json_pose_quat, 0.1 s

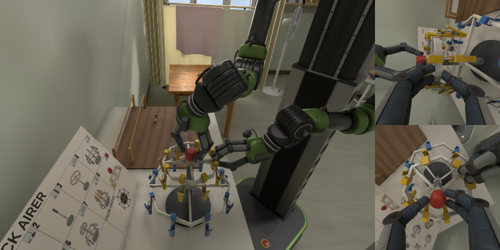R 574 -59 257, 0 0 -100, -35 94 0, 30, tips 0 -25 144, 12 22 146, -12 22 146. L 507 -11 221, 80 -54 -25, -21 15 -97, 9, tips 0 14 144, 12 -12 146, -12 -12 146. Base. Camera 868 262 662, -53 -61 -58, -77 64 3
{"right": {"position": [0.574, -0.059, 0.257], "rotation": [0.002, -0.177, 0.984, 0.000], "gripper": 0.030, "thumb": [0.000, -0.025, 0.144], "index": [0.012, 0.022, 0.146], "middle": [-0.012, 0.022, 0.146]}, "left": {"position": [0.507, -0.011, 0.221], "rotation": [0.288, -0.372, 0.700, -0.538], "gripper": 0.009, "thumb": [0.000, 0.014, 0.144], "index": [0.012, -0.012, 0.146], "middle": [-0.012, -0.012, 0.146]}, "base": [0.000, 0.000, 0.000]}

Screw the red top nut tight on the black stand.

{"right": {"position": [0.575, -0.059, 0.257], "rotation": [0.000, -0.266, 0.964, 0.000], "thumb": [0.000, -0.025, 0.145]}, "left": {"position": [0.506, -0.011, 0.221], "rotation": [0.287, -0.372, 0.701, -0.536], "gripper": 0.000, "thumb": [0.000, -0.005, 0.135], "index": [0.012, 0.005, 0.139], "middle": [-0.012, 0.004, 0.139]}}
